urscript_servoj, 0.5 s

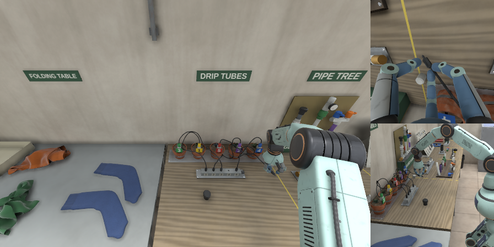R joints 22 48 74 -13 48 -67, 552 -284 878, -1 -22 -98, 58 79 -19, 19, tips 0 -34 147, 8 3 145, -9 2 146. Torso joints 282. Base. Camera 60 209 1550, 82 0 -58, 0 -100 0
servoj([0.3781, 0.8434, 1.2846, -0.2216, 0.8363, -1.1755])
rq_move(221)
set_thumb([0.000, -0.034, 0.147])
set_index([0.008, 0.003, 0.145])
set_middle([-0.009, 0.002, 0.146])
set_torso([0.282])
set_base([0.000, 0.000, 0.0000])

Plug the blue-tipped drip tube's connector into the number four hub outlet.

servoj([0.3643, 0.5876, 1.7337, -0.1568, 0.4590, -0.8920])
rq_move(248)
set_index([0.003, 0.002, 0.143])
set_middle([-0.003, 0.001, 0.143])
